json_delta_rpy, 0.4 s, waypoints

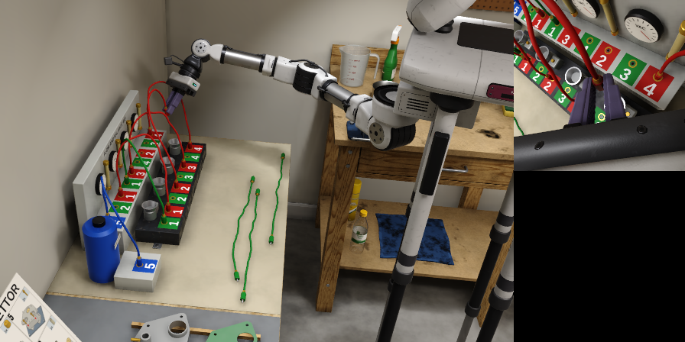R 948 -26 211, 24 66 -72, 86 -49 -16, 12. Base. Camera 166 1473 1087, 25 -80 -55, -94 -33 5

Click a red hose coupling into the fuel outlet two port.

{"arm": {"position": {"x": 33.8, "y": 62.5, "z": -62.9}, "rotation": {"roll": 0.5, "pitch": -10.7, "yaw": -1.2}, "grip": 0.00}, "base": {"forward": -0.1, "left": 0.0, "turn_left": 0.0}}
